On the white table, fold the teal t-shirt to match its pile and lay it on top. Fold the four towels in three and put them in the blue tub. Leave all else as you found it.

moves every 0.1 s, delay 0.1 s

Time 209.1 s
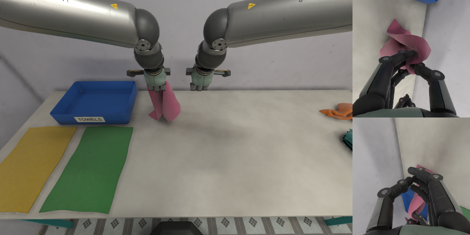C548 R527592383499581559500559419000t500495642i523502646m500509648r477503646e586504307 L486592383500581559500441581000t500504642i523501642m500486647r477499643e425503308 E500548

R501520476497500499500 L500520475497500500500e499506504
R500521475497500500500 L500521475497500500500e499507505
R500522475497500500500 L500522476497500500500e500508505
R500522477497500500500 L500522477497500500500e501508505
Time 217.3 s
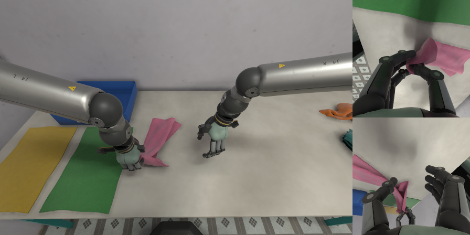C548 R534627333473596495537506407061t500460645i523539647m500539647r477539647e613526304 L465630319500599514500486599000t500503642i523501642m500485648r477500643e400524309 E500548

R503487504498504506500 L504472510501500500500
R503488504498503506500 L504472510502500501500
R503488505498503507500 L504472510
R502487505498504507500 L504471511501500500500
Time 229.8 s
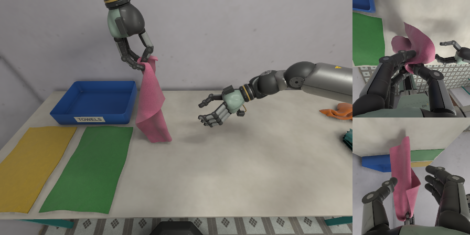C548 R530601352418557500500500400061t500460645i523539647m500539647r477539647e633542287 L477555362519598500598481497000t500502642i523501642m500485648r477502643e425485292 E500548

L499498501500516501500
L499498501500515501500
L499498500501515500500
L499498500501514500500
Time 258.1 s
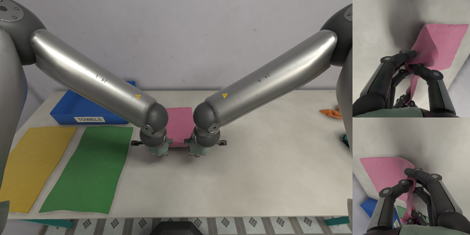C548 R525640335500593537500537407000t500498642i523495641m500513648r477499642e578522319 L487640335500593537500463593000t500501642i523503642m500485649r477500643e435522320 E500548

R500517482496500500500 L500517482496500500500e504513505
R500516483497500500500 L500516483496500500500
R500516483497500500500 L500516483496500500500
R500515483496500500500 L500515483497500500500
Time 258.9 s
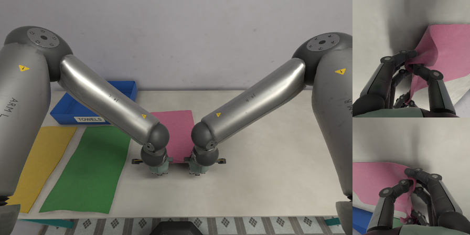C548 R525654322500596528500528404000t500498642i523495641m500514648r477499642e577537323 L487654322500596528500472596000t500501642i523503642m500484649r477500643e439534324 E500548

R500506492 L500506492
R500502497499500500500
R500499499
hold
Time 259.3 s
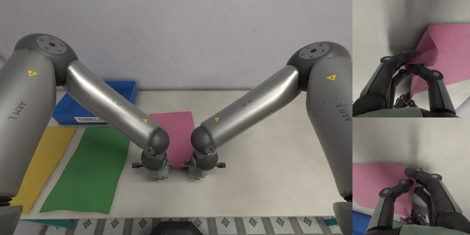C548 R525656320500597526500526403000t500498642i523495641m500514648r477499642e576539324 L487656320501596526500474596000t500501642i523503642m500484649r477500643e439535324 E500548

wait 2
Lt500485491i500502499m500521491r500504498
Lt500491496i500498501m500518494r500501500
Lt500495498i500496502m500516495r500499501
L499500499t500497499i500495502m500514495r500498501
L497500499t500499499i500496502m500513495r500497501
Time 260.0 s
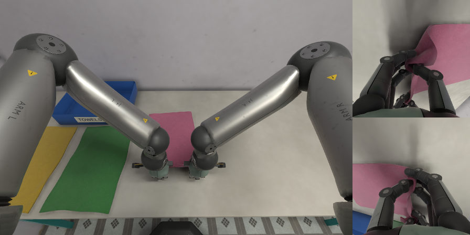C548 R525656320500597526500526403000t500498642i523495641m500514648r477499642e576539324 L487656320501596526500474596000t500502642i523501644m500484650r477499644e439535324 E500548

L495499498t500499500i500496502m500513496r500497501
L494499498t500500501m500512496r500498501
L494499499t500501501i500497502m500511496r500499501e492506499
L495500499i500497501e488509500
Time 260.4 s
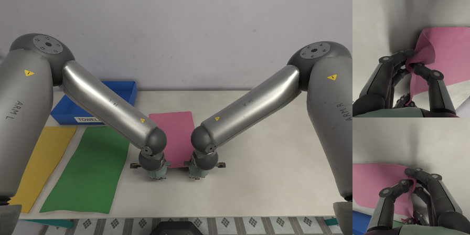C548 R525656320499597526500526403000t500498642i523495641m500514648r477499642e576538324 L485656320501596526500474596001t500504643i523498645m500485650r477495646e436536324 E500548

L494500498e488509500
L494499498e489505500
L494499498t500500501i500498501m500509497
L493499498t500499500r500501499
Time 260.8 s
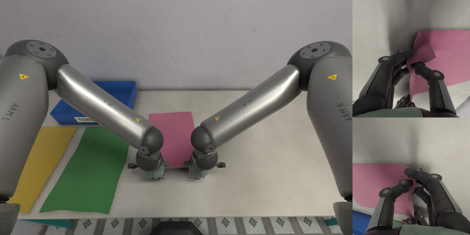C548 R524656320499597526501526403000t500498642i523495641m500514648r477499643e576539324 L483656319501596526500474596002t500506644i523497645m500486649r477493647e432538324 E500548

L493500498t500499500
L495500499
R502500499
hold
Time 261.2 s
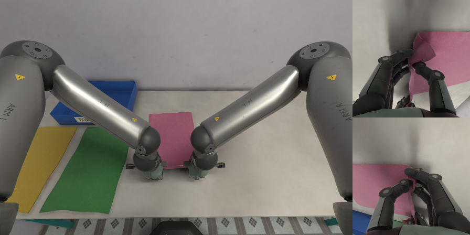C548 R524656320499597526501526403000t500498642i523495641m500514648r477499643e576539324 L482656319501596526500474596002t500508645i523496646m500488649r477492647e430538324 E500548

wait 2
L499500499t500498499i500498500m500506497
Lt500503500i500495501m500503498r500499500
Lt500501500i500496501m500504498r500501500
L499499499t500504500i500493501m500501498r500497500
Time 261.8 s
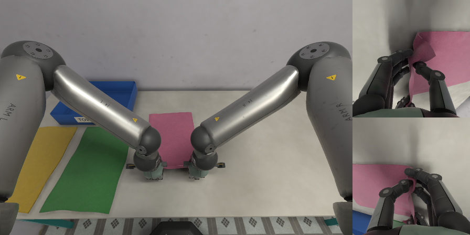C548 R525656320499597526501526403000t500498642i523495641m500514648r477499643e576539324 L482657319501596526500474596004t500511646i523493646m500489648r477491647e431538324 E500548

L500499499t500501499i500496501m500503498r500499500
L501499499t500504499i500495500m500499498r500495499
Rt500517489 Lt500506499i500495500m500495499r500494500
L499500499m500495500r500495500
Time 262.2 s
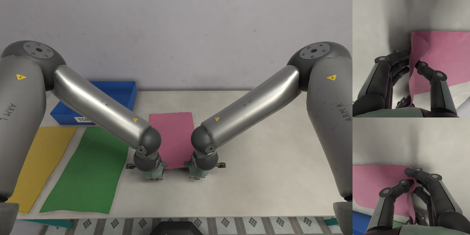C548 R525656320500597526500526403000t500498642i523495641m500514648r477498642e577539324 L482657319501597526500474597007t500514645i523488647m500489646r477488646e431538324 E500548

L497500499
Rr500498499 L495500498t500501500e492504499
L493499498e487507498
L492499499e486509498
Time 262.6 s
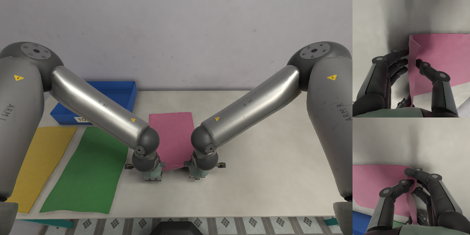C548 R525656320500597526500526403000t500498642i523495641m500514648r477497642e577538324 L480656319500597526500474597014t500517645i523485647m500486646r477485647e428539324 E500548

L492500499e486508498
L491500498e489506498
L491501497e488504497
L492500498e488505497
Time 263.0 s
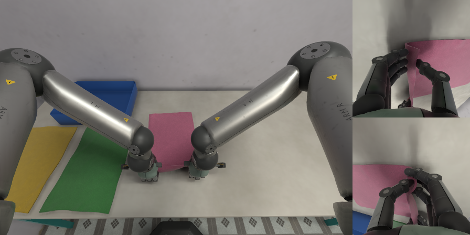C548 R525656320500597526500526403000t500498642i523495641m500514648r477497642e577538324 L476657319500596526500474596013t500517645i523485647m500486646r477485647e422541323 E500548

L492500499e487507497
L492499499e487508497
L493500498e485509496
L494500498e489507497
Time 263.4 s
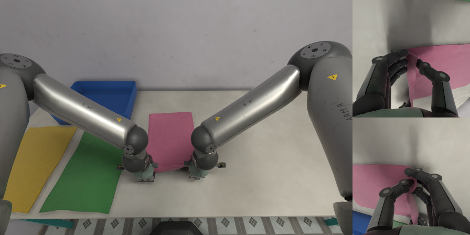C548 R525656320500597526500526403000t500498642i523495641m500514648r477497642e577539324 L473657319500596526500474596013t500517645i523485647m500486646r477485647e416544321 E500548

L495500499
hold
hold
L500499499
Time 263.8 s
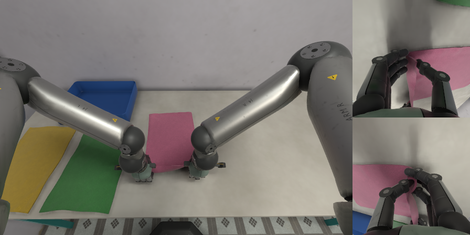C548 R525656320500597526500526403000t500498642i523495641m500514648r477497642e577539324 L471657319501596526500474596013t500517645i523485647m500486646r477485647e414545321 E500548

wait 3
L501499499
hold
hold
L501499500
hold
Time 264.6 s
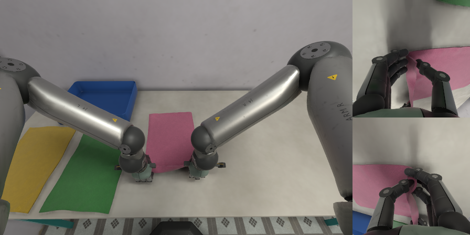C548 R525656320500597526500526403000t500498642i523495641m500514648r477497642e577539324 L471657319500596526500474596013t500517645i523485647m500486646r477485647e414545321 E500548

hold
L503498500
L505498500t500498500i500502500m500501500r500502500
L506498501t500495498i500504499m500502499r500503499
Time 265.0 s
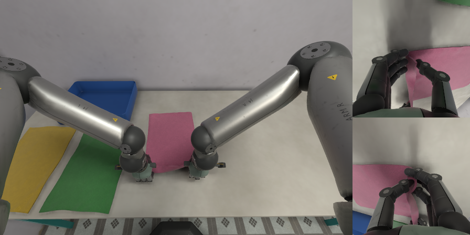C548 R525656320500597526500526403000t500498642i523495641m500514648r477497642e577539324 L472657319501596526500474596013t500517645i523485647m500486646r477485647e415545321 E500548

L506498501t500492497i500505498m500504499r500505498
hold
Lt500497499i500502499r500502499
Lt500500501m500501500
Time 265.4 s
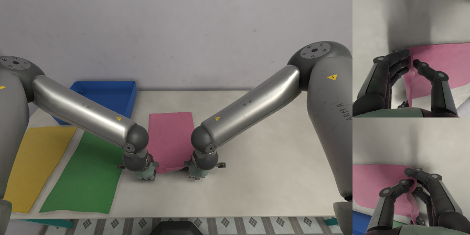C548 R525656320500597526500526403000t500498642i523495641m500514648r477497642e577539324 L474656320501596526500474596004t500510642i523490645m500489645r477489645e417545321 E500548

Lt500498500i500501500m500502500r500501500
Lt500495499i500502500m500503500r500503500
L501499500t500494498i500503500m500504499
Lr500503500
L501499499t500494497i500503499m500505498r500503499
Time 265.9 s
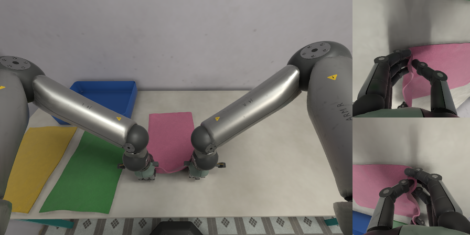C548 R525656320500597526500526403000t500498642i523495641m500514648r477497642e577539324 L474656320501596526500474596003t500509643i523492645m500489646r477492645e417545321 E500548

hold
L501499499t500494498
Li500501500
Lr500501500
hold
Li500501500m500506498
Lr500501500
Lm500507498
Lt500494497
Li500501500
Lr500501500
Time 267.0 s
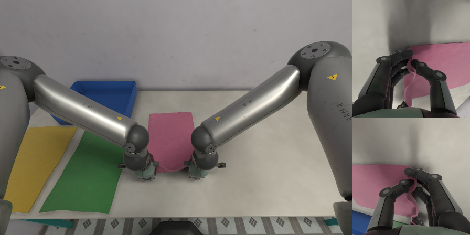C548 R525656320500597526500526403000t500498642i523495641m500514648r477497642e577539324 L475656320501596526500474596003t500508643i523495644m500488646r477495645e417545322 E500548

hold
R500497500499500500500 L500498500499499501500
R500493503496500500500 L500495502496499500500
R500490505495500500500 L499491504494500500500
R500489506494499500500 L498490506494500500500
R499488508494499500500 L498490507494499500500
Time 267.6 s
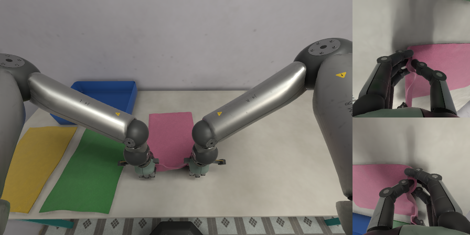C548 R525653321500598520501520402000t500499642i523495641m500514648r477497642e580536322 L474654321500598520500480598003t500508643i523496644m500488646r477495645e414542320 E500548

R499488510494500500500 L498489509494499499500
R499488512494500500500 L498489510494500499500
R499488514494499500500 L498490511494500500500
R499489515494499500500 L498491513494499500500
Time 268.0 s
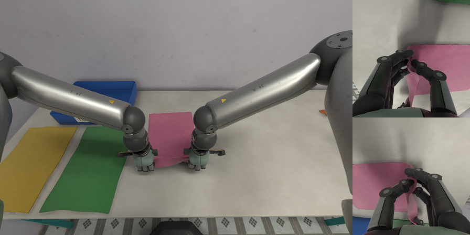C548 R525648326500599511501511401000t500499642i523495641m500514648r477497642e584532321 L473650325501599511499489599003t500508643i523496644m500488646r477495645e410539318 E500548

R500490516494500500500 L498492514494499500500
R499491518494500500500 L497493515494499500500
R498493519494499499500 L497494516494499500500
R498495520494499499500m500479492 L498495517494500499500
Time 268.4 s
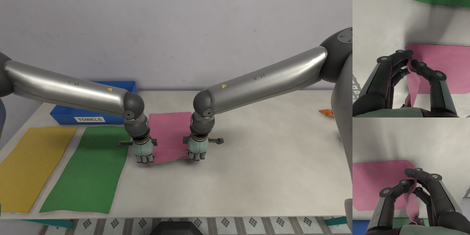C548 R524645334500600502502502400000t500499642i523495641m500514648r477497642e583531320 L472647332500600502497498600002t500508643i523496644m500488646r477495645e409537317 E500548

R499497520494499500500e490499502 L498497518494500499500
R499498521494499500500 L498499519494499500500e509499504
R499500521495500500500 L498500518495499500500
R499503520495500500500 L499501518495500500500t500494498
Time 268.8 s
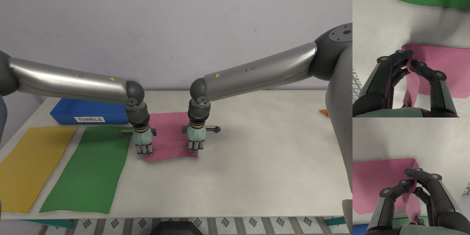C548 R524644343501600492504492400000t500499642i523495641m500514648r477497642e579531321 L471646340501600492496508600002t500508643i523496644m500488646r477495645e412537318 E500548

R499505519494499500500 L498504517494500500500
R499506519494499500500 L499505516494499500500
R499507518495500500500 L499506515494499500500m500508498r500501500
R499508517495500500500 L499507515495499500500i500501500
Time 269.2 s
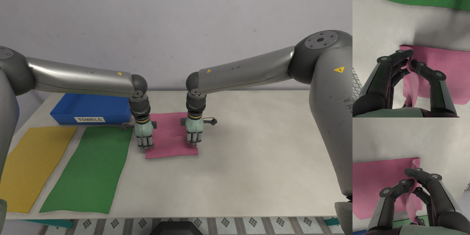C548 R523646352501599483504483402000t500499642i523495641m500514649r477497642e571535323 L470648348501599483496517598002t500507643i523496644m500487647r477495645e418540321 E500548

R499510515494499500500e476521505 L499508513495499500500
R499511513494499499500e476525505 L499509511494500500500t500494497m500509497
R499511511495500499500 L499509511494500500500
R500511509495500500500 L499509509494499500500r500501500
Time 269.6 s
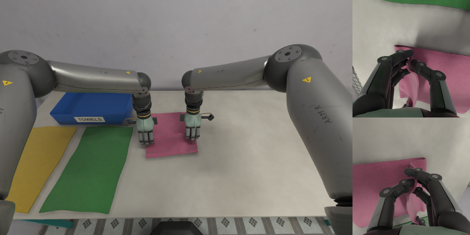C548 R523651358501597474505474404000t500499642i523495641m500514649r477497642e562544325 L470652353502597474495526596002t500507643i523497644m500488647r477496645e426544323 E500548

R500511508494499500500 L499509507494499500500
R500510507494499499500 L500508506495499500500
R500509505495500499500 L500507505495499500500
R499505503496500500500t500516490 L500505503496500500500
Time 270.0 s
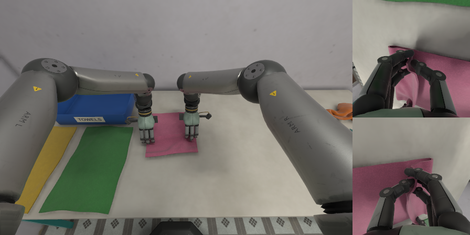C548 R522656362502594465505465407000t500499641i523495641m500514649r477497642e549552324 L470656357502594466494534594002t500507643i523497644m500487647r477496645e435549325 E500548

L501502500498500500500
hold
hold
hold
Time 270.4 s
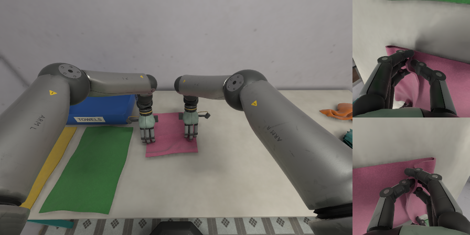C548 R522657363502593462506462408000t500500641i523495641m500515649r477497642e546554324 L470657358502593463494537593002t500507643i523497644m500487647r477496645e437551325 E500548

hold
R502500498
R502500497
hold
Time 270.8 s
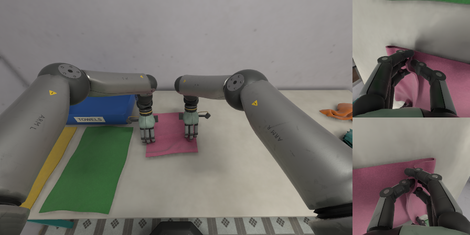C548 R522657363502593463506463407000t500500641i523495641m500515649r477497642e546554324 L470657358502593463494537593002t500507643i523497644m500487647r477496645e437551325 E500548

hold
R501498499i500499500 L500499500
R501497501t500510494i500503502m500482493r500502501 L500498502t500497499i500498501m500507498r500499500
R500498502t500497500i500511504m500491496r500509503 L500498502t500503501i500493502m500502499r500494501
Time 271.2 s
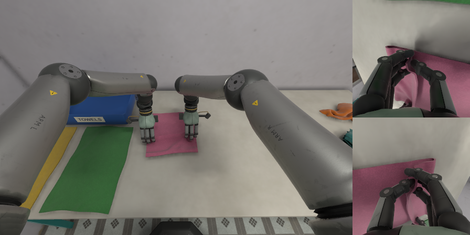C548 R522656364502593463506463407000t500499641i523495641m500515649r477497642e545554324 L470657358502593463494537593002t500507643i523496645m500487647r477496645e438551326 E500548

R501498502t500492503i500512505m500493497r500511504 L500498502t500505502i500493502r500493502
R501498501t500487503i500514504m500497497r500514504 L500498502t500509502i500490502m500498499r500490502
R501498501t500489504i500507503m500495498r500507503 L500498502t500506502i500496501m500501499r500496501
R501498501t500487503i500507502m500499498r500507502e486517496 L500498502t500507501i500495500m500497500r500495500
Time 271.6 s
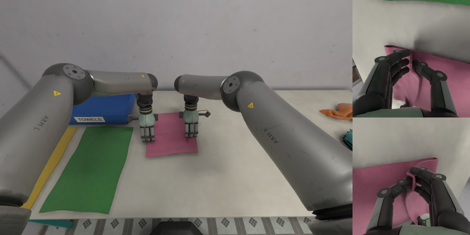C548 R523656365502593463506462407004t500490644i523509646m500512647r477509646e543555323 L470656360502593463494537593009t500514645i523488647m500487647r477488647e440551326 E500548

R500498501t500493502i500503501m500499499r500503501e481524494 L500498502t500502500i500499500m500499500r500499500
R499499498t500495500i500505500m500504499r500505500e485518495 L500497503t500504500i500495500m500496500r500495500
Rt500495500i500508500m500508501r500507500e493508497 L500497502t500506500i500493500m500493500r500493500
Rt500493499i500510500m500511501r500510500 Lt500508500i500492500m500492500r500492500
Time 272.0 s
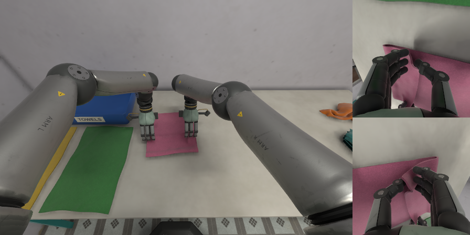C548 R522655366502593463506462407013t500483645i523514647m500514646r477514647e539561322 L470655362502593463494537593016t500518645i523484647m500484647r477484647e442551326 E500548

Ri500508500 Lr500494500
L500499499
hold
hold
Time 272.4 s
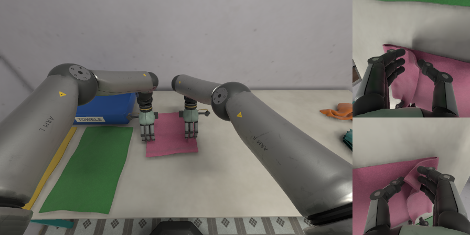C548 R522656366502593462506462408028t500477645i523522647m500522647r477522647e539561322 L470655362502593463494537593028t500524645i523478647m500478647r477478647e442551326 E500548

Rt500499500
hold
R501499496 L500499497
R501498496
L500499497
hold
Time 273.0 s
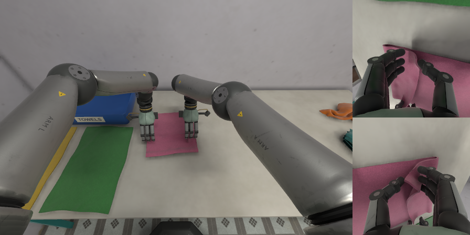C548 R522655366502593463506462407028t500476645i523522647m500522647r477522647e539561322 L469655362502593463494537593028t500524645i523478647m500478647r477478647e442551326 E500548

hold
hold
R502500500505500501500t500498500i500502500m500502500r500502500e515496504 L500498502505500500500t500502500i500498500m500498500r500498500
R502498504509500501500e531487507 L500497506509500500500t500501500
R502494508511500501500t500497500i500504500m500503500r500503500 L500496509510500501500t500503500i500496500m500496500r500496500
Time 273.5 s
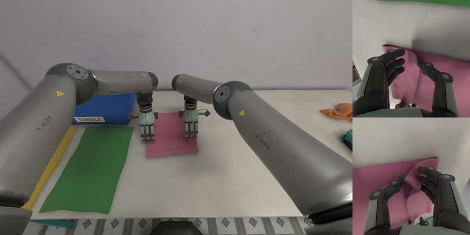C548 R523656367502594467506467406029t500476645i523523647m500523647r477523647e546558324 L469655363502594467494533594030t500525645i523478647m500477647r477477647e437549325 E500548

R500493509511500501500t500499500i500501500m500501500r500501500 L501495510511500501500t500501500i500499500m500499500r500499500
R500492511511500501500t500496500i500504500m500504500r500504500 L501492512511500501500t500504500i500496500m500496500r500496500
R500491512510500501500t500499500i500501500m500501500r500501500 L500491513511500500500t500501500i500499500m500499500r500499500
R501490512510500501500t500495500i500504500m500504500r500504500 L500490513511500500500t500505500i500496500m500496500r500496500
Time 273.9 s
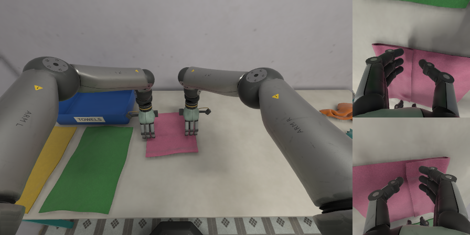C548 R522653372501598483507483402035t500473645i523526647m500526647r477526647e558552325 L470653369501598483494517598035t500527645i523474647m500474647r477474647e431545324 E500548

R500489512511500501500t500499500i500501500m500501500r500501500 L500489513510500501500t500501500i500499500m500499500r500499500
R500488512510500501500t500496500i500504500m500504500r500504500 L500487513509500501500t500504500i500496500m500496500r500496500
R500487511508500501500t500499500i500501500m500501500r500501500 L501487512508500500500t500501500i500499500m500499500r500499500
R500486511505500500500t500496500i500504500m500504500r500504500 L500487511505500500500t500504500i500496500m500496500r500496500
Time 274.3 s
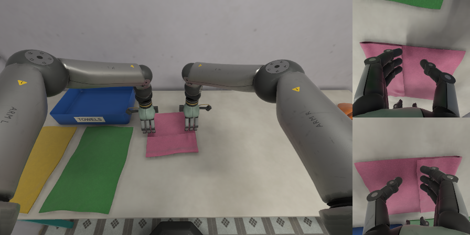C548 R522648379500600497507497400040t500470645i523528647m500528647r477528647e565548325 L469648375501600497494503600040t500530645i523472647m500472647r477472647e427541323 E500548

R500486510502500500500t500499500i500501500m500501500r500501500 L499487511t500501500i500499500m500499500r500499500
R500488509t500496500i500504500m500504500r500504500 L499487510t500504500i500496500m500496500r500496500
R500488508t500499500i500501500m500501500r500501500 L500488508t500501500i500499500m500499500r500499500
R500489507t500496500i500504500m500504500r500504500 L501489506t500504500i500496500m500496500r500496500
